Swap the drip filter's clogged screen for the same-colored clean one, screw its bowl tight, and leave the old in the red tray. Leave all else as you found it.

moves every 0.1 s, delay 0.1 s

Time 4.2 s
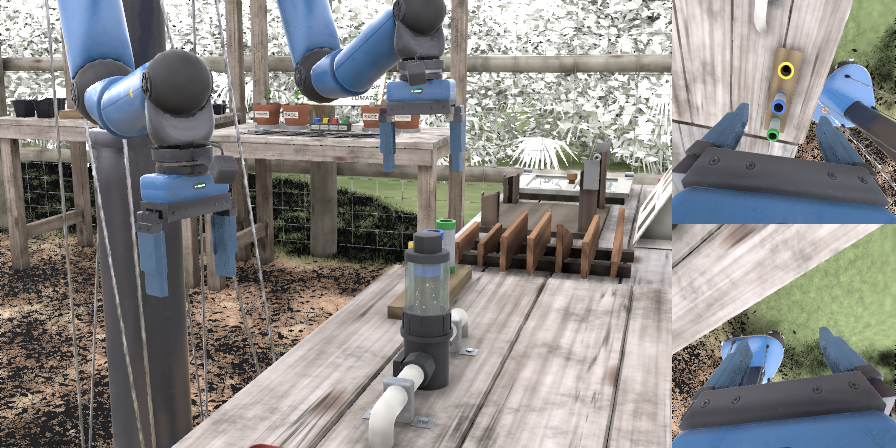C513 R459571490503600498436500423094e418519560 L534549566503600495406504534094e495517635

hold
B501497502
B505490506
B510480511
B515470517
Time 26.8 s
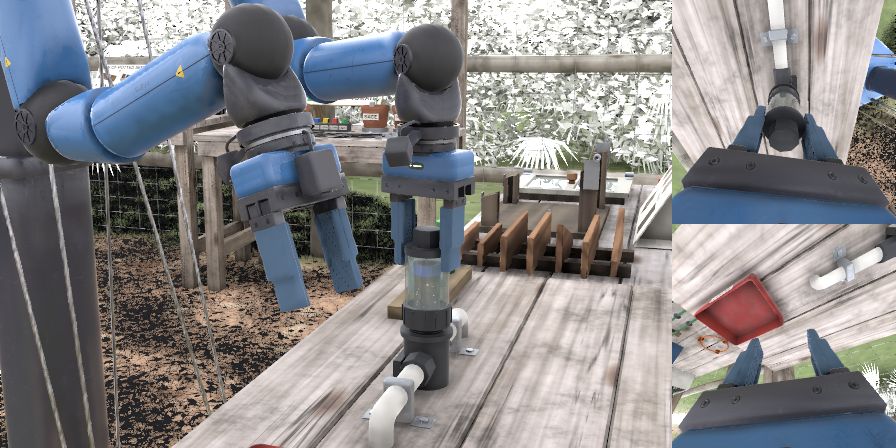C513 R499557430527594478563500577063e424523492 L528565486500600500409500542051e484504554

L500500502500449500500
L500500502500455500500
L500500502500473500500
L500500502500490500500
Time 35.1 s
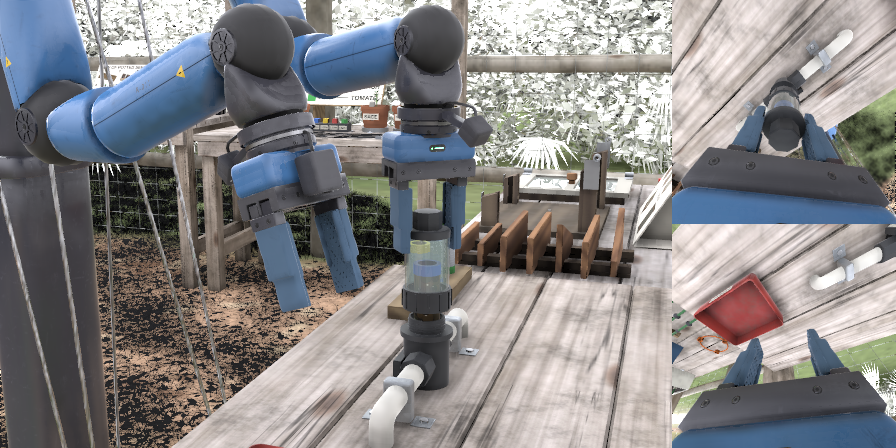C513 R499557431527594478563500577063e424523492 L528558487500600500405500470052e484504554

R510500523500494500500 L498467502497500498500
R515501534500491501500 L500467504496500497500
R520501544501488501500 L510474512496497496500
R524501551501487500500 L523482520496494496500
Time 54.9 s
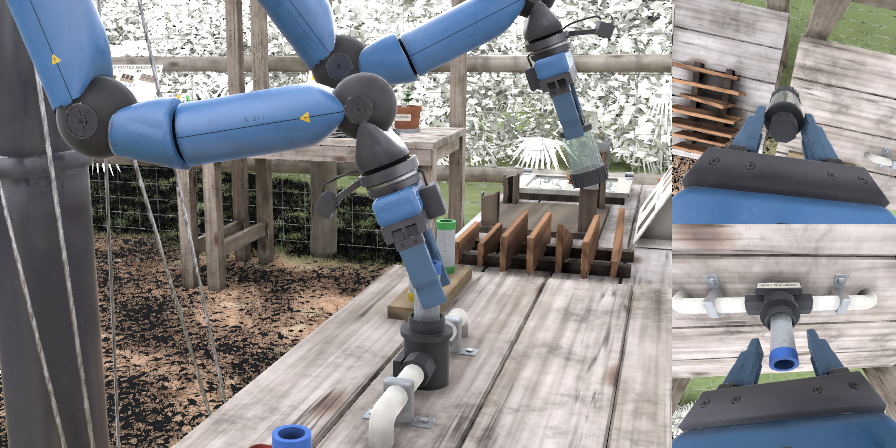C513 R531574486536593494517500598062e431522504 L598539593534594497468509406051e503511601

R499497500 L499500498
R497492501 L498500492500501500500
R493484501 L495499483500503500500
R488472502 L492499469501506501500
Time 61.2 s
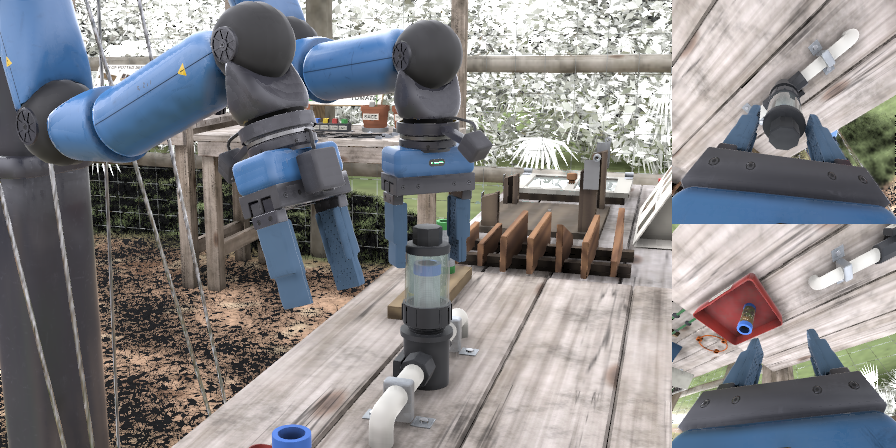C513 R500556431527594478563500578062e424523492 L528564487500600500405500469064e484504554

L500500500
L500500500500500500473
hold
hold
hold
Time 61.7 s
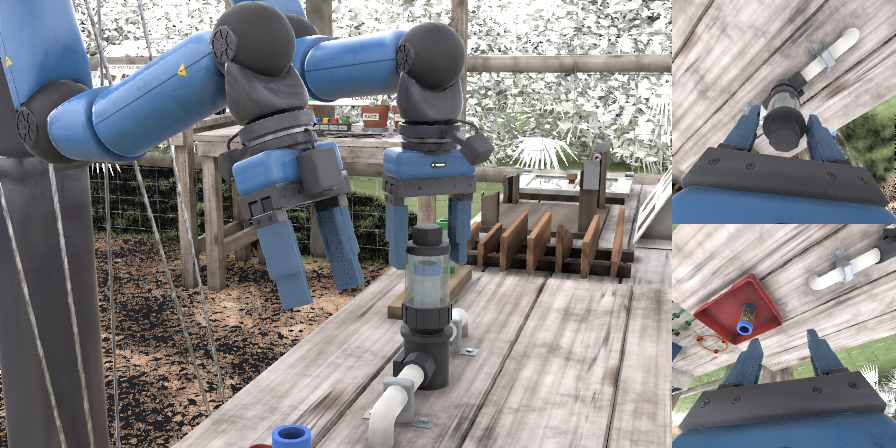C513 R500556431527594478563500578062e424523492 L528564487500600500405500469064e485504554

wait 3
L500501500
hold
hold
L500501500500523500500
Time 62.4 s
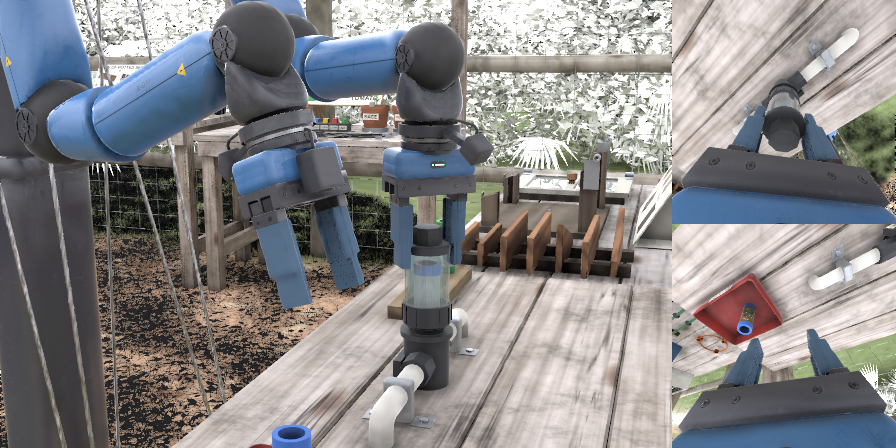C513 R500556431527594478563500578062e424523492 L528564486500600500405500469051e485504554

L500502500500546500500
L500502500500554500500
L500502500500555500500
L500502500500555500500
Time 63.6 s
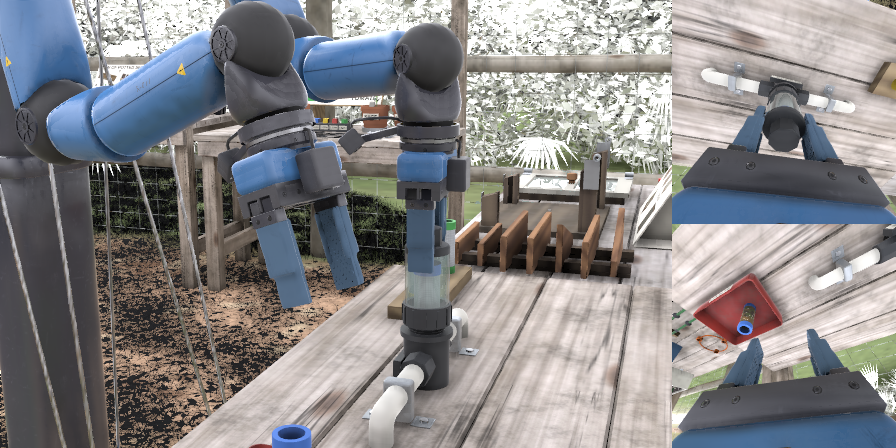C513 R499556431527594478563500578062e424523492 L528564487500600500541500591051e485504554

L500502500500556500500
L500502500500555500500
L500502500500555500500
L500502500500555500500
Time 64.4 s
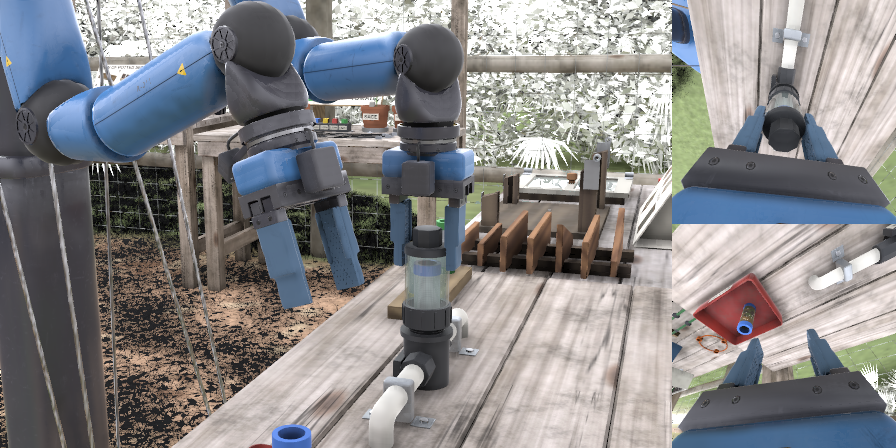C513 R500556431527594478563500578062e424523492 L528565487500600500587500451051e484504554

L500502500500555500500
L500502500500555500500
L500502500500555500500
L500502500500555500500
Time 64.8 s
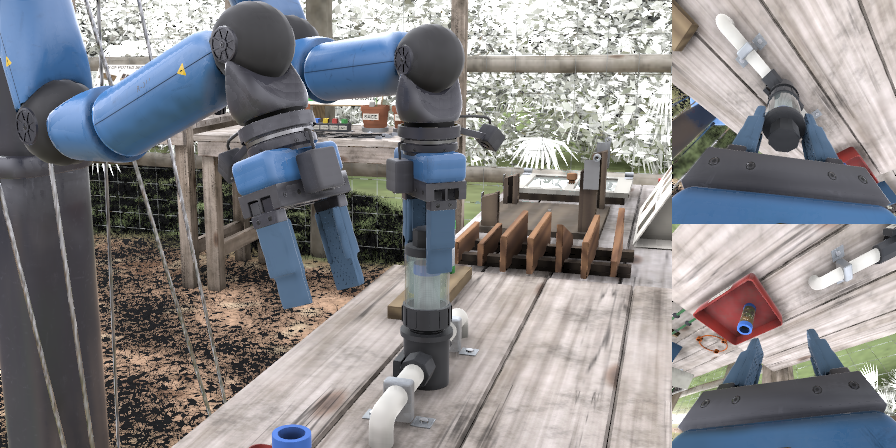C513 R500556431527594478563500578062e424523492 L528565487500600500522500402051e485504554

L500502500500555500500
L500502500500555500500
L500502500500551500513
L500501500500532500500
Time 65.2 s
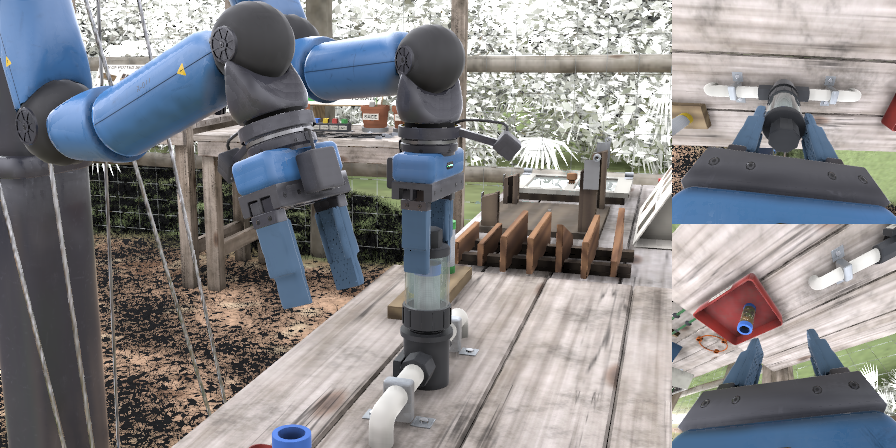C513 R499556431527594478563500578062e424523492 L528565486500600500437500423051e485504554

hold
hold
hold
hold
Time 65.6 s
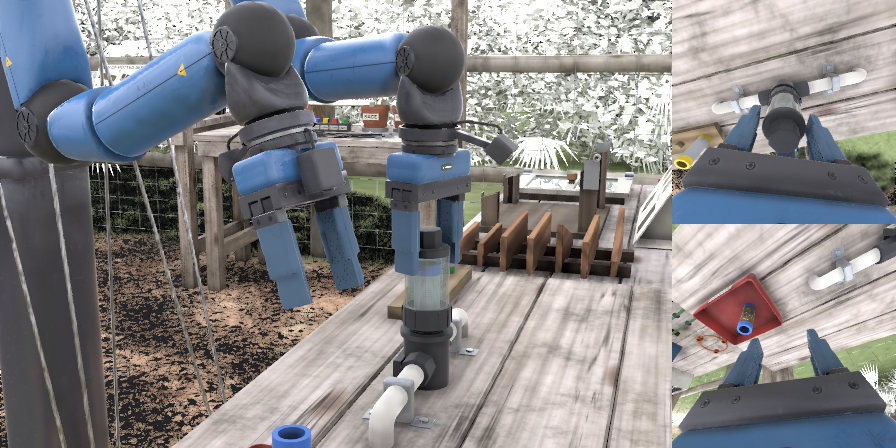C513 R500556431527594478563500578062e424523492 L528565486500600500429500429064e485504554

L499500500500497500500
L499500501500479500500
L500500501500459500500
L500499500500449500500
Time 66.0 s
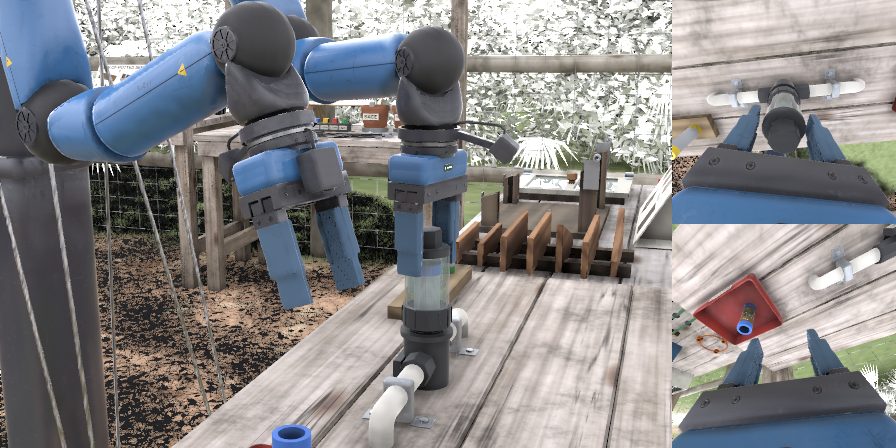C513 R500556431527594478563500578062e424523492 L528565487500600500455500411064e485504554

L500499500500446500500
L500499500500445500500
L500500500501446500500
L500500500501446500500
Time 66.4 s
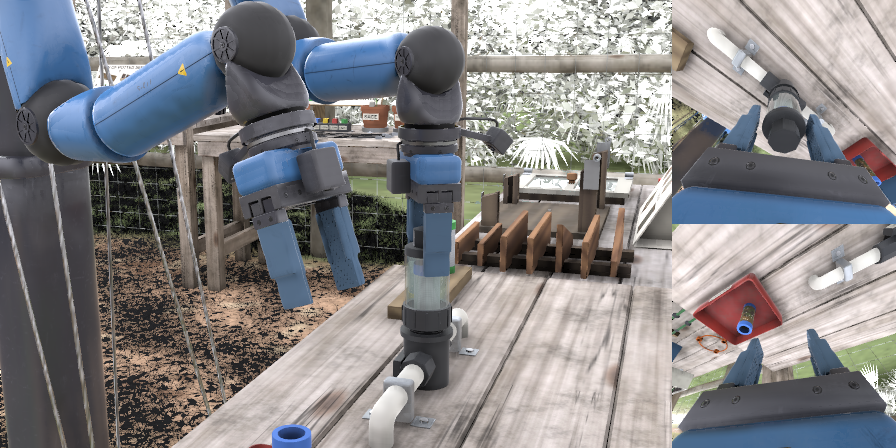C513 R500556431527594478563500578062e424523492 L528565487500600500526500403064e485504554

L499499500500445500500
L499499500500445500500
L500500500500446500500
L500500500500446500500
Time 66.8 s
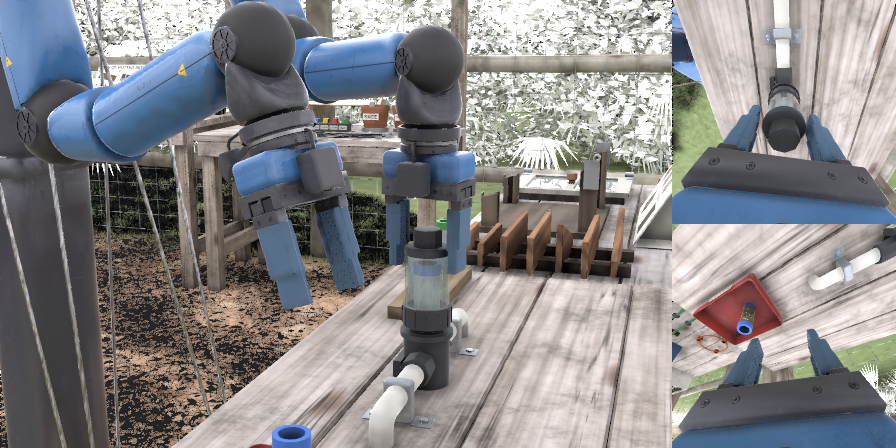C513 R500556431527594478563500578062e424523492 L528565486500600500589500454064e485504554

L500500501500446500500
L500499500500445500500
L500499500500445500500
L500499500500446500500
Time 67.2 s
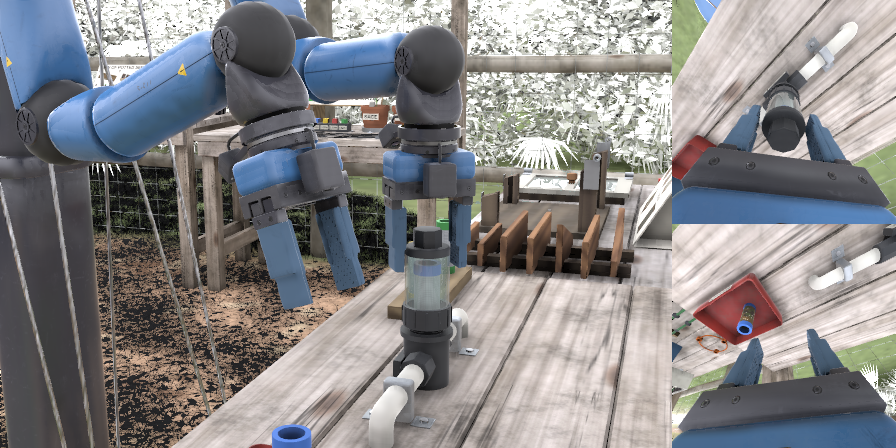C513 R500556431527594478563500578062e424523492 L528565486500600500594500535064e485504554

L500499500500446500500
L500499500500446500500
L500500500500446500500
L500500500500445500500
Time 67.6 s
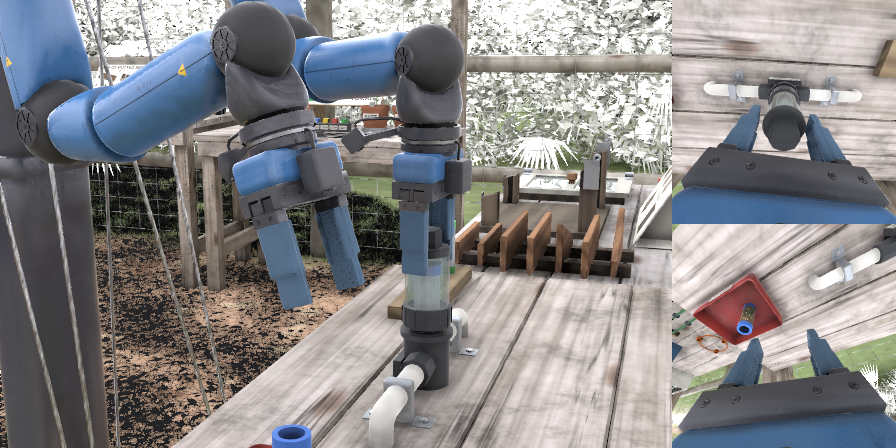C513 R500556431527594478563500578062e424523492 L528565486500600500538500593064e485504554

L500499500500446500500
L499499501500447500500
L499500501500452500500
L500500500500471500500
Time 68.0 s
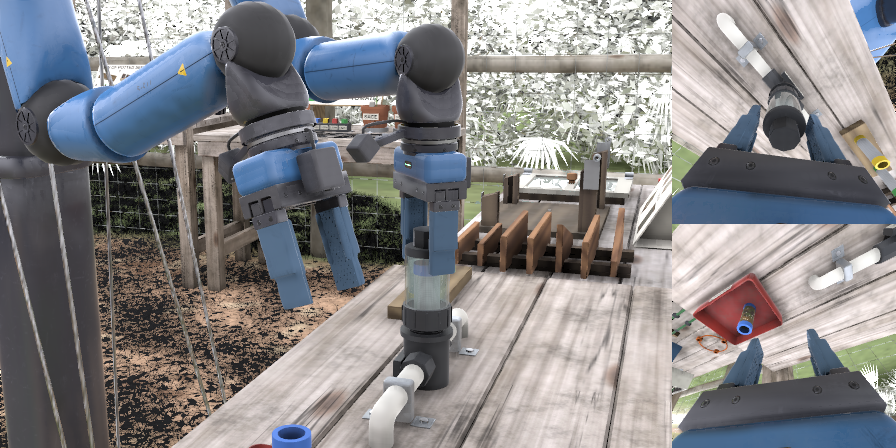C513 R500556431527594478563500578062e424523492 L528565487500600500459500591064e485504554

L500499500500490500500
L500500500
L500500500500500500473
hold
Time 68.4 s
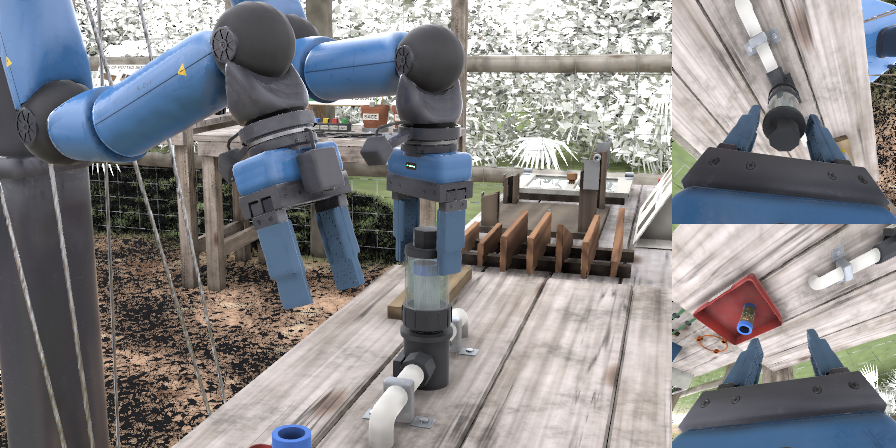C513 R500556431527594478563500578062e424523492 L528565487500600500444500583064e485504554

hold
hold
hold
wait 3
L500500500499518500500
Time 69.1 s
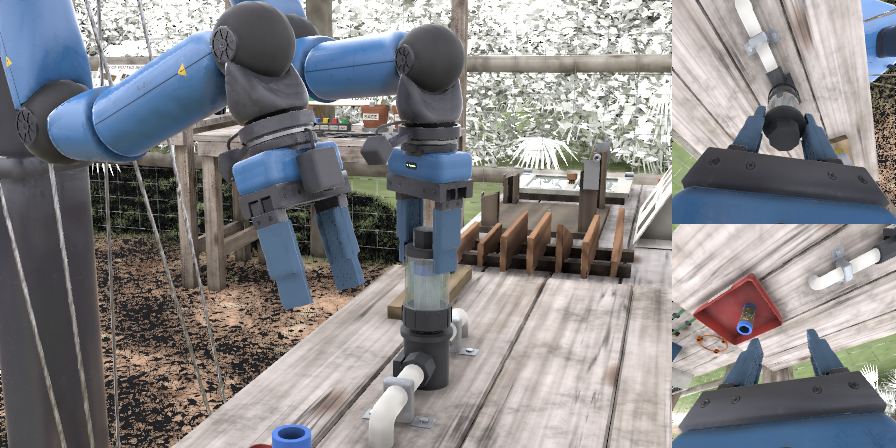C513 R500556431527594478563500578062e424523492 L528565487500600500444499583051e485504554

L500500500499537500500
L500500500499547500500
L500500500499551500500
L500500500499554500500
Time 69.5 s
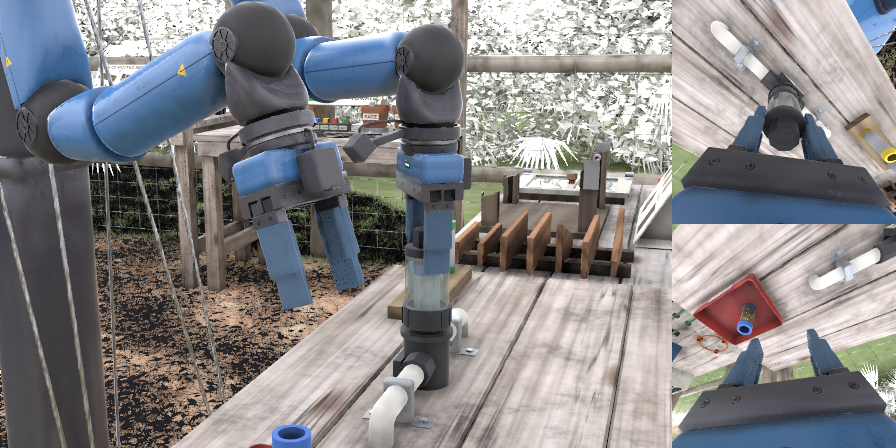C513 R500556431527594478563500578062e424523492 L528565487500600500487500599051e485504554

L500500500499554500500
L500500500499554500500
L500500500500555500500
L500500500500555501500
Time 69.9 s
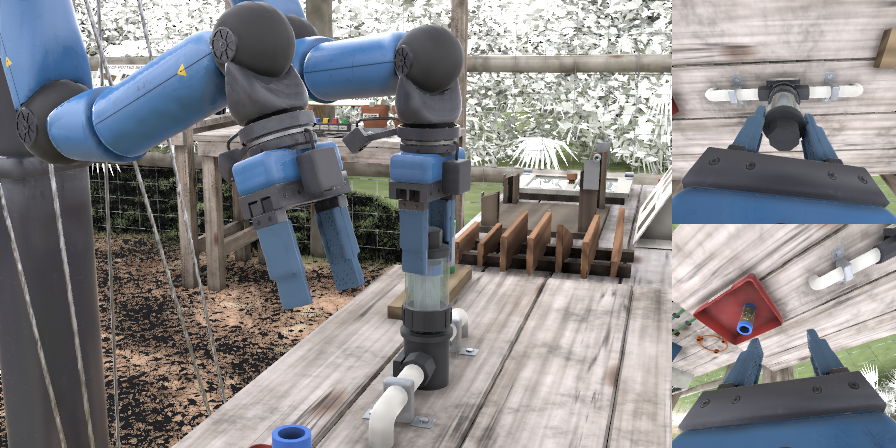C513 R500556431527594478563500578062e424523492 L528565487500600500571499570051e484504554

L500500500500554501500
L500500500500555501500
L500500500500555501500
L500500500500554501500
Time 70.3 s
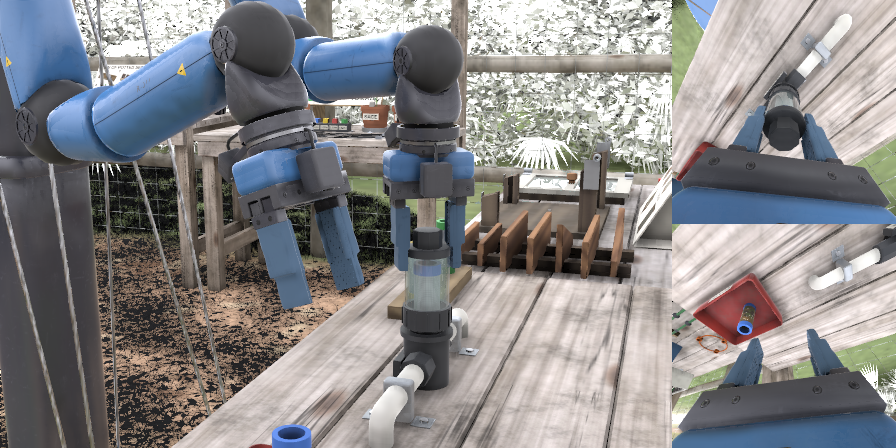C513 R500556431527594478563500578062e424523492 L528565486501600500600499505051e484504554

L500500500500554501500
L500500500500555501500
L500500500500555501500
L500500500500555500500
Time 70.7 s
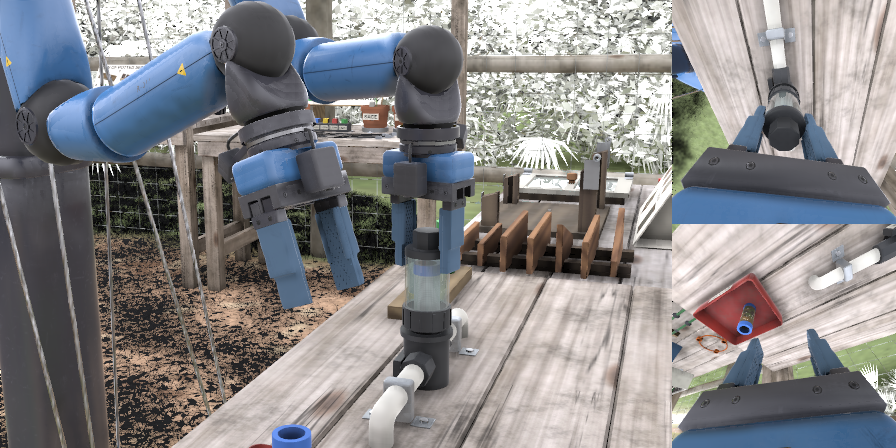C513 R500556431527594478563500578062e424523492 L528565486500600500571499429051e484504554

L500500500501554500500
L500500500501554500500
L500500500501554500500
L501500500501549500500
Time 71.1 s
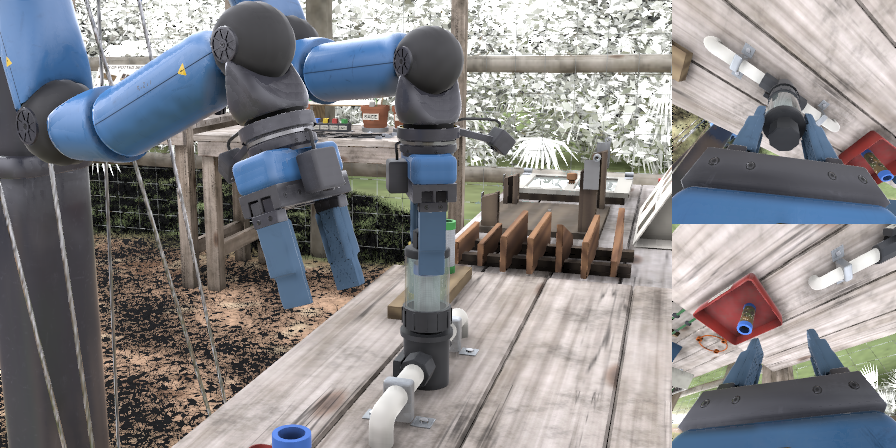C513 R500556431527594478563500578062e424523492 L528565487500600499496499400051e484504554

L501500500501542500513
L501500500501525500500
hold
L500500500501501500500
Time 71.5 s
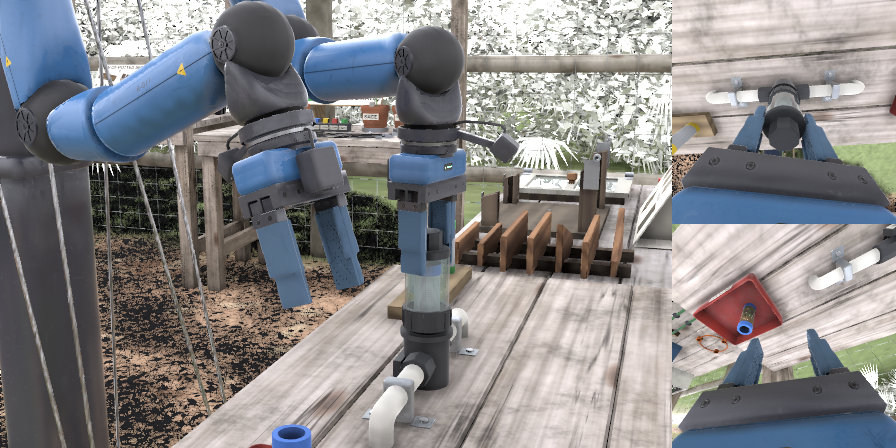C513 R500556431527594478563500578062e424523492 L528565486500600500440500420063e485504554

L499500500500497500500
L499500501500478500500
L499500501500458500500
L500500501500449500500
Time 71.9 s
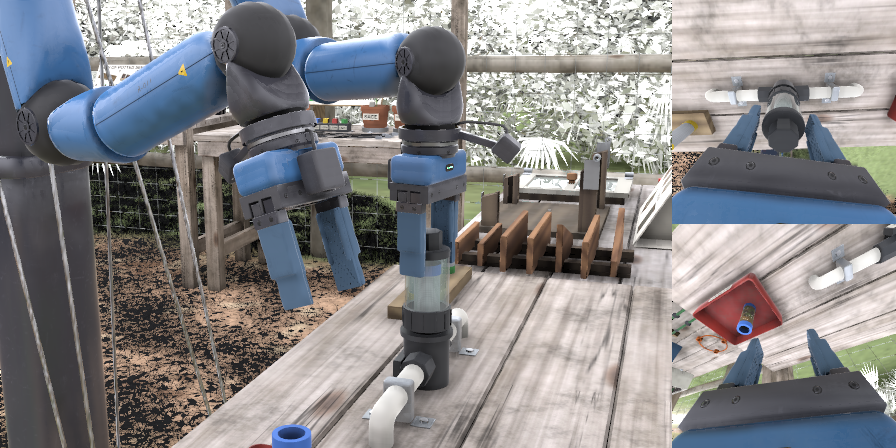C513 R500556431527594478563500578062e424523492 L528565486500600500451500413064e485504554

L500500500500447500500
L500499500500446500500
L500499500500445500500
L500500500501445500500
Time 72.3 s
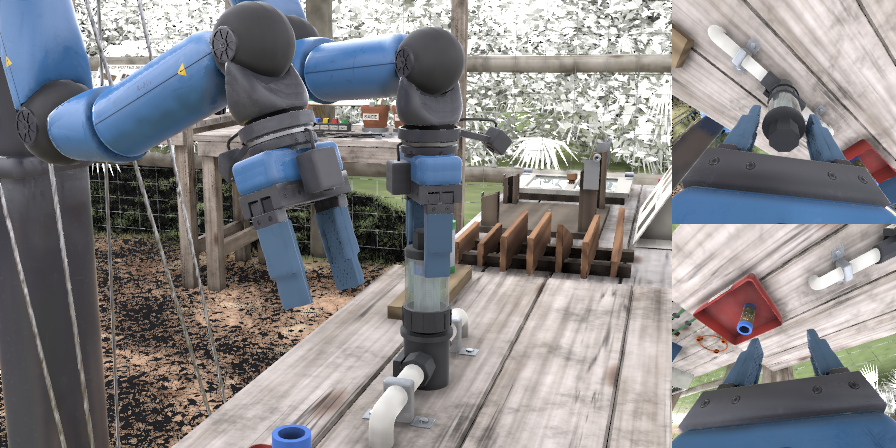C513 R500556431527594478563500578062e424523492 L528565487500600500529500404064e485504554

L500500500500446500500
L499499500500446500500
L499500501500445500500
L500500500500445500500
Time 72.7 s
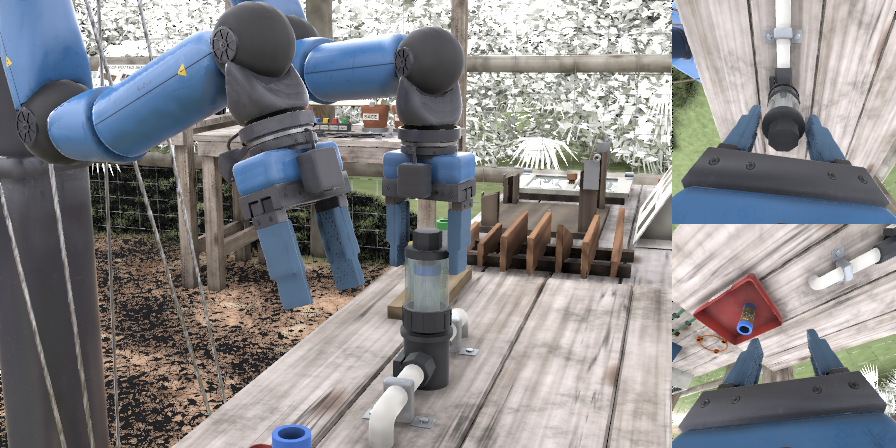C513 R500556431527594478563500578062e424523492 L528565487500600500594500467064e484504554

L500500500500446500500
L500499500500446500500
L500499500500446500500
L500500500500445500500
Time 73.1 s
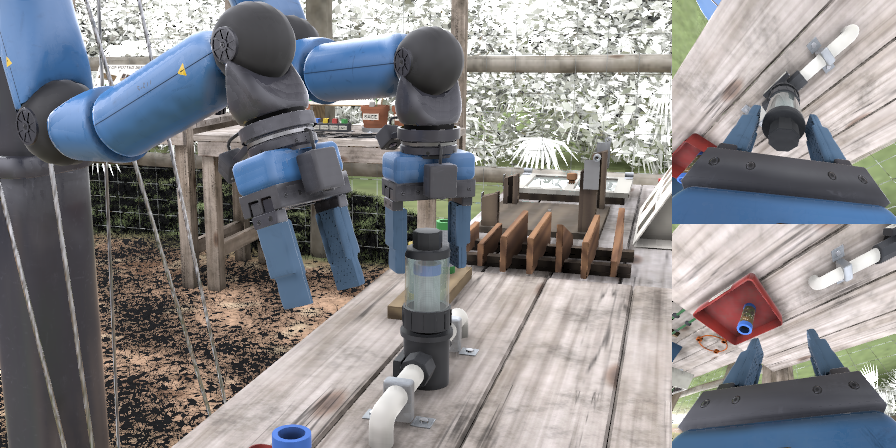C513 R500556431527594478563500578062e424523492 L528565487500600500593500537064e484504554

L500500500500445500500
L500500500500446500500
L500499500500446500500
L500499501500445500500
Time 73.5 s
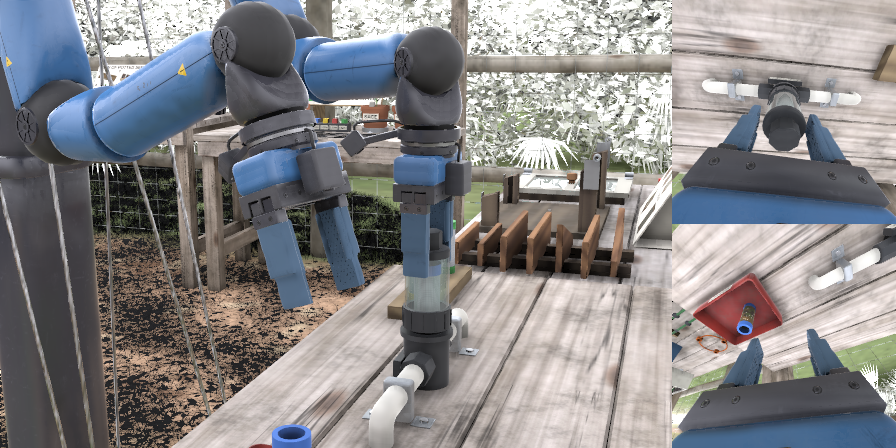C513 R500556431527594478563500578062e424523492 L528565486500600500535500594064e485504554

L500500501500446500500
L499500500500447500500
L499500500499452500500
L500500500500471500500
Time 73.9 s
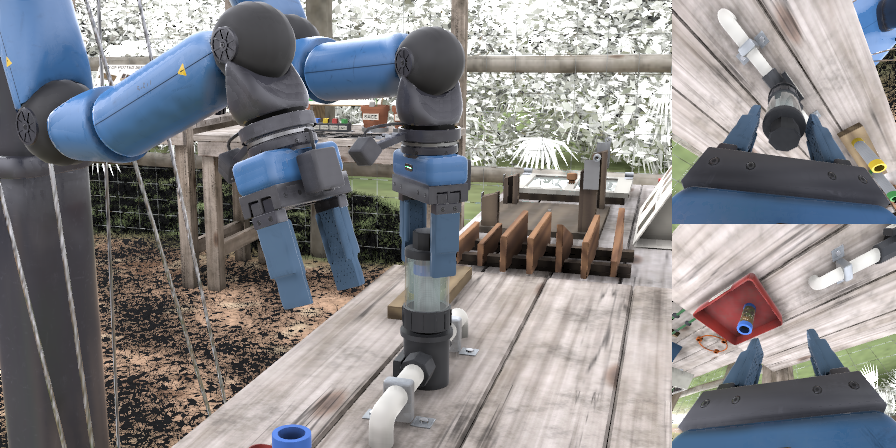C513 R500556431527594478563500578062e424523492 L528565486500600500447500585064e485504554

L500500500500490500500
hold
L499500501500500500473
hold
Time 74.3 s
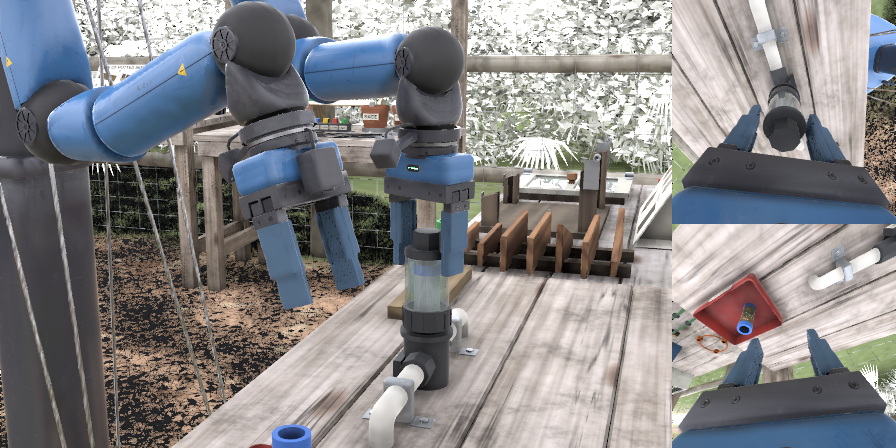C513 R500556431527594478563500578062e424523492 L528565486500600500433500574064e485504554

hold
hold
hold
hold
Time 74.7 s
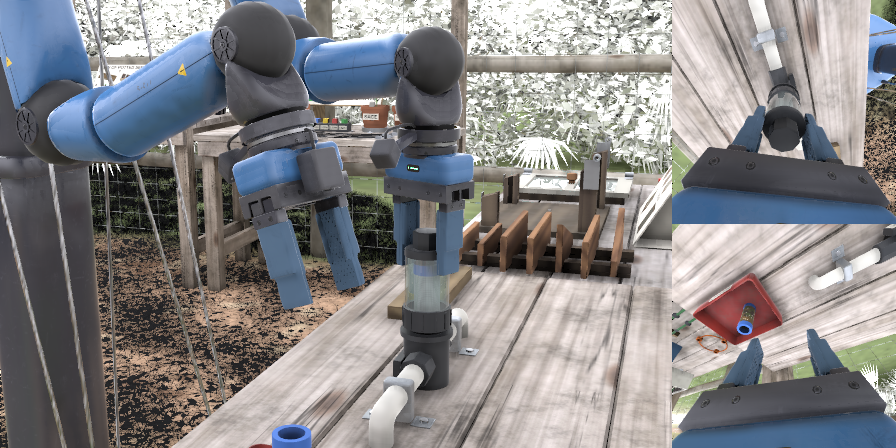C513 R500556431527594478563500578062e424523492 L528565487500600500433500574051e485504554

L500499500500503500500
L500500500500518500500
L500500500500535500500
L500500500500546500500
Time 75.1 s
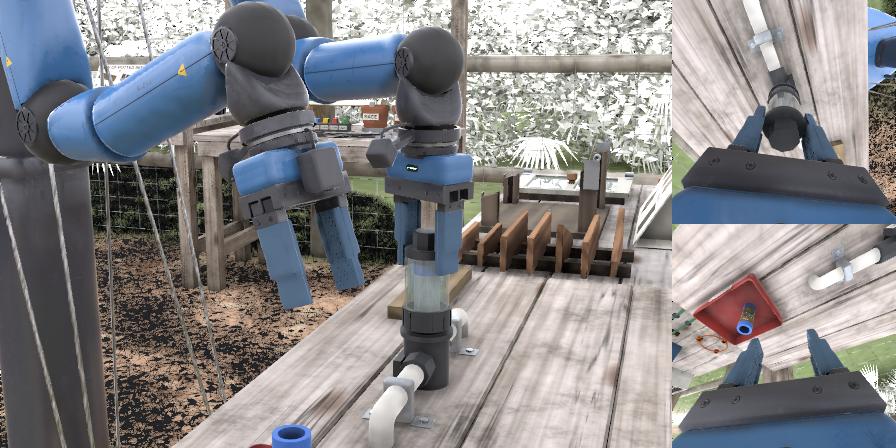C513 R500556431527594478563500578062e424523492 L528565487500600500442500581051e485504554

L500500500500552500500
L500500500500554500500
L500500500500554500500
L500500500500555500500
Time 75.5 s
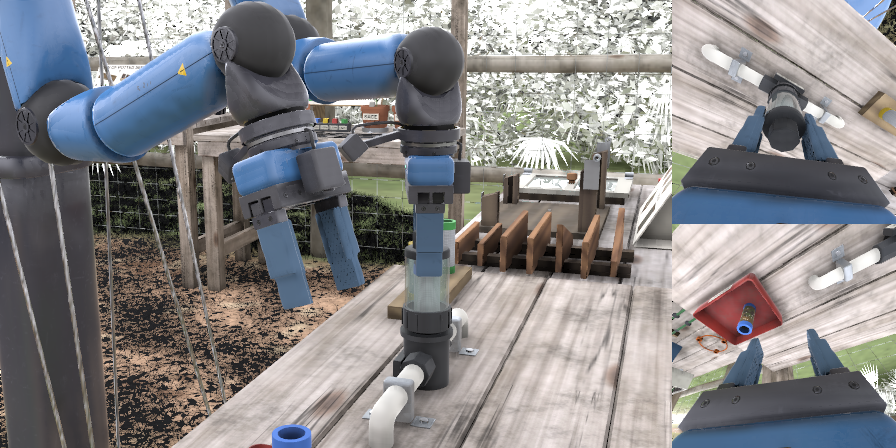C513 R500556431527594478563500578062e424523492 L528565487500600500524500597051e485504554

L500500500500555500500
L500500500500554500500
L500500500500554500500
L500500500500555500500
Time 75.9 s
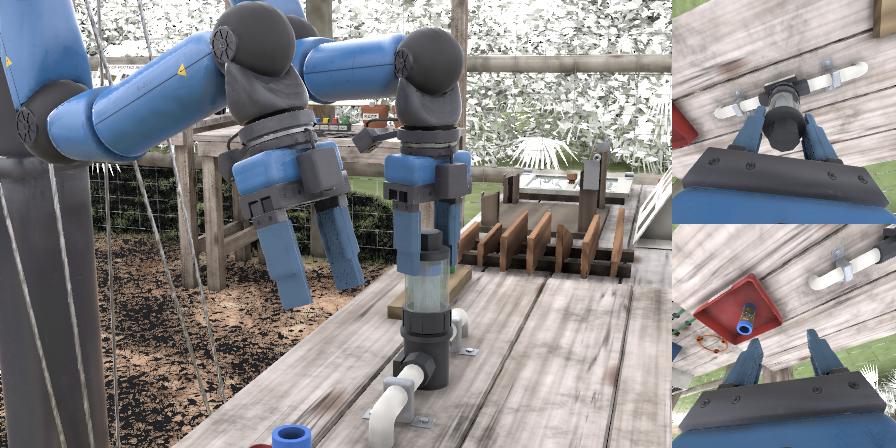C513 R500556431527594478563500578062e424523492 L528566487500600500582500557051e484504554

L500500500500555500500
L500500500500555500500
L500500500500554500500
L500500500500554500500
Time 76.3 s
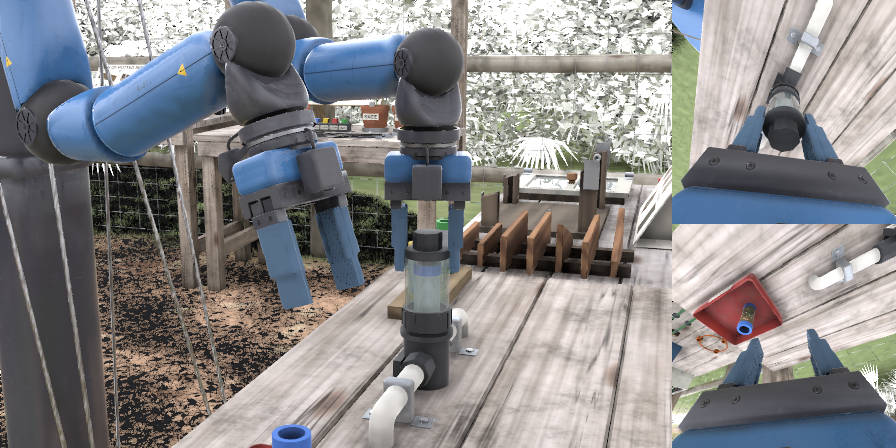C513 R500556431527594478563500578062e424523492 L528566487500600500597500477051e484504554

L500500500500555500500
L500500500500555500500
L500500500500554500500
L500500500500554500500
